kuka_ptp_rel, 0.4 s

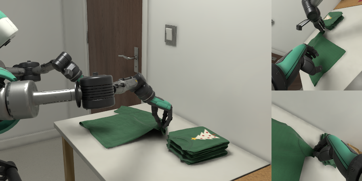R joints 108 29 -107 74 59 -64 75, 705 -164 68, 5 -4 -100, 95 -31 6, 0, tips 14 39 124, 21 51 126, 4 49 125, -13 47 122, -27 49 109. L joints 82 34 -66 124 46 -90 61, 475 3 139, 6 -3 -100, -95 31 -7, 38, tips 15 -20 124, 21 -74 125, 4 -74 125, -13 -74 121, -28 -76 109. Torso joints 185. Base. Camera -24 -1119 593, 51 81 -30, 85 -53 1

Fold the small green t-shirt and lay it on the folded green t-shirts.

R: PTP_REL {A1 0.48, A2 1.36, A3 0.29, A4 1.02, A5 0.06, A6 -0.59, A7 -0.11}
L: PTP_REL {A1 0.42, A2 -4.89, A3 -1.52, A4 -1.69, A5 -1.86, A6 -1.44, A7 1.78}
L: GRIP(38.2)
